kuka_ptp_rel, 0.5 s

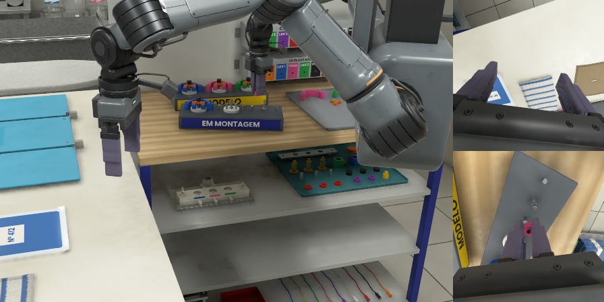R joints -14 117 2 104 -70 22 68, 387 -536 124, -1 0 -100, -69 73 1, 15. L joints 138 -6 126 78 74 53 -153, 528 414 305, 0 0 -100, 0 100 0, 94. Torso joints 379. Base. Camera 190 1344 770, 14 -90 -42, -99 -17 2

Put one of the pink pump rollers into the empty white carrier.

R: PTP_REL {A1 -21.73, A2 11.72, A3 13.45, A4 -14.08, A5 7.30, A6 7.97, A7 7.91}
R: GRIP(11.2)
L: PTP_REL {A1 0.02, A2 -0.18, A3 -0.11, A4 0.31, A5 0.02, A6 -0.12, A7 -0.13}
